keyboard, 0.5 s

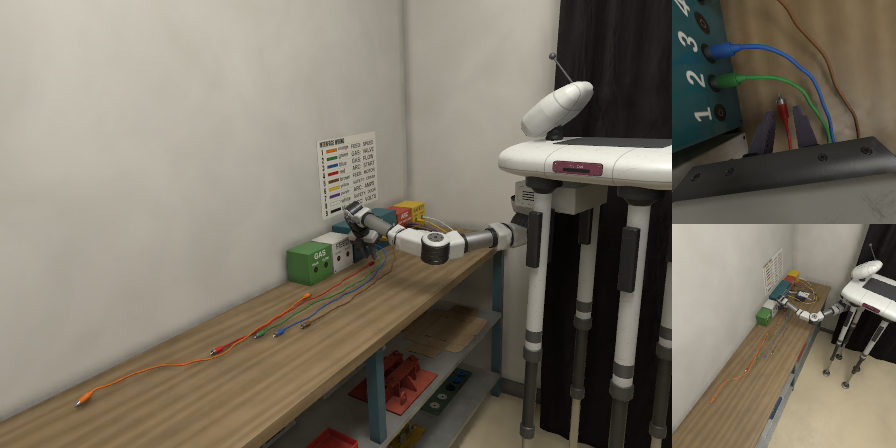R 95 624 1813, 25 91 34, 81 0 -58, 26. Base. Camera 668, -2 26 97, 100 7 0

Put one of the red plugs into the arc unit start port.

> f26 w5
